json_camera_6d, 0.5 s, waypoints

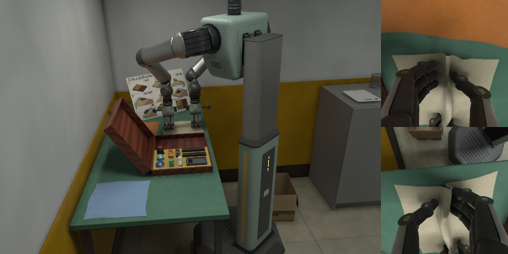R 34 -16 2011, 4 91 41, 6 41 -91, 22, tips 0 -22 145, 23 24 147, 0 18 146, -23 18 147. L -133 -1 1993, 4 91 41, -6 -41 91, 25, tips 0 21 145, 23 -24 147, 0 -21 147, -23 -19 147. Base. Camera 858, -4 -90 -42
{"right": {"position": [0.034, -0.016, 2.011], "rotation": [0.998, -0.058, 0.037, 0.058, 0.408, -0.911], "gripper": 0.022, "thumb": [0.000, -0.022, 0.145], "index": [0.023, 0.024, 0.147], "middle": [0.000, 0.018, 0.146], "ring": [-0.023, 0.018, 0.147]}, "left": {"position": [-0.133, -0.001, 1.993], "rotation": [-0.997, 0.060, -0.044, -0.064, -0.405, 0.912], "gripper": 0.025, "thumb": [0.000, 0.021, 0.145], "index": [0.023, -0.024, 0.147], "middle": [0.000, -0.021, 0.147], "ring": [-0.023, -0.019, 0.147]}, "base": [0.000, 0.000, 0.000]}

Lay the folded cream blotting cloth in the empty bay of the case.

{"right": {"position": [0.034, -0.015, 2.013], "rotation": [0.998, -0.055, 0.041, 0.060, 0.419, -0.906], "gripper": 0.006, "thumb": [0.000, -0.013, 0.145], "index": [0.023, 0.022, 0.146], "middle": [0.000, 0.009, 0.147], "ring": [-0.023, 0.009, 0.147]}, "left": {"position": [-0.132, 0.000, 1.996], "rotation": [-0.998, 0.060, -0.033, -0.054, -0.400, 0.915], "gripper": 0.007, "thumb": [0.000, 0.013, 0.145], "index": [0.023, -0.022, 0.146], "middle": [0.000, -0.011, 0.147], "ring": [-0.023, -0.010, 0.147]}, "base": [0.000, 0.000, 0.000]}
